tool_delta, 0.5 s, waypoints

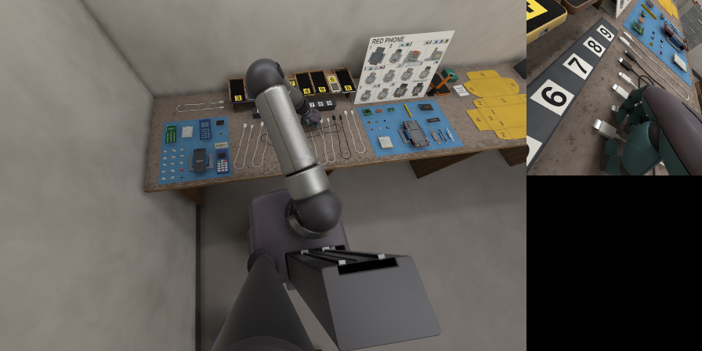R 251 794 609, 0 100 0, 99 0 11, 14, tips 17 26 106, 17 67 107, 6 43 74, -10 40 66, -21 39 59. Base. Camera 794, 0 93 36, 100 0 0

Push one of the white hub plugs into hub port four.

R501490515501500500494t500505500i500497501m500500499r500500500l500500500 B500500500
